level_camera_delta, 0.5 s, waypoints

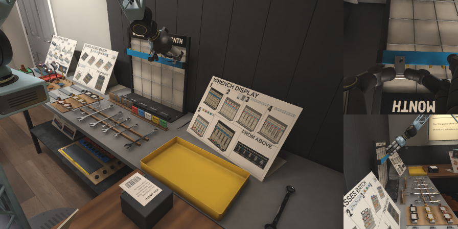R 17 257 1062, 48 64 59, -77 -2 64, 14, tips 0 -21 158, 30 102 173, 0 16 161, -30 102 173. Camera 1437, 1 48 88, 100 -3 0

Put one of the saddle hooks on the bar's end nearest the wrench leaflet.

R503504507500498500486t500502499i500502499m500495498r500502499
